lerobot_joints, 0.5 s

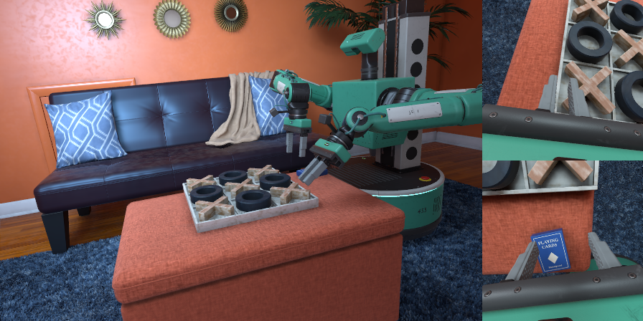R joints 110 -16 -101 66 108 -82 71, 549 237 512, 11 1 -99, 13 -99 1, 73. L joints 122 81 -123 105 68 -42 36, 655 516 508, 77 0 -64, 0 -100 0, 17. Torso joints 60. Camera 1021 1230 788, -25 -93 -26, -96 28 -9
{"right_j1.pos": 110.0, "right_j2.pos": -15.6, "right_j3.pos": -101.1, "right_j4.pos": 65.7, "right_j5.pos": 108.2, "right_j6.pos": -81.6, "right_j7.pos": 71.2, "right_grip.pos": 67, "left_j1.pos": 122.1, "left_j2.pos": 80.5, "left_j3.pos": -123.4, "left_j4.pos": 105.4, "left_j5.pos": 67.6, "left_j6.pos": -42.4, "left_j7.pos": 35.6, "left_grip.pos": 15, "t1.pos": 60.0}

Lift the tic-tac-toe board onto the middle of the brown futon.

{"right_j1.pos": 114.2, "right_j2.pos": -10.3, "right_j3.pos": -108.1, "right_j4.pos": 73.2, "right_j5.pos": 97.4, "right_j6.pos": -72.2, "right_j7.pos": 81.0, "right_grip.pos": 16, "left_j1.pos": 122.1, "left_j2.pos": 80.5, "left_j3.pos": -123.4, "left_j4.pos": 105.3, "left_j5.pos": 67.7, "left_j6.pos": -42.5, "left_j7.pos": 35.5, "left_grip.pos": 15, "t1.pos": 59.3}
